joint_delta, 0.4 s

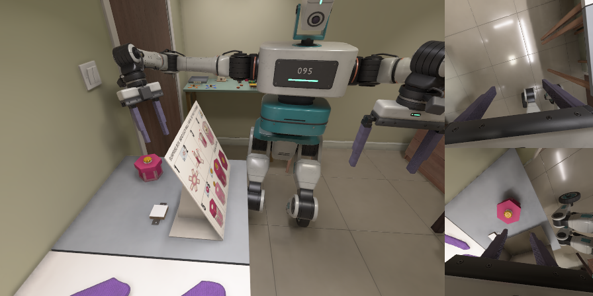R joints 96 94 -81 99 -72 93 -52, 383 -474 158, 18 29 -94, -86 52 -1, 62. L joints 108 46 -93 107 105 -96 62, 427 198 171, 0 0 -100, 0 -100 0, 128. Torso joints 199. Base. Camera 943 -115 512, -82 -19 -55, -22 98 -1

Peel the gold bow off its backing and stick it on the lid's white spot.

R500500500499504502500500 B500500500
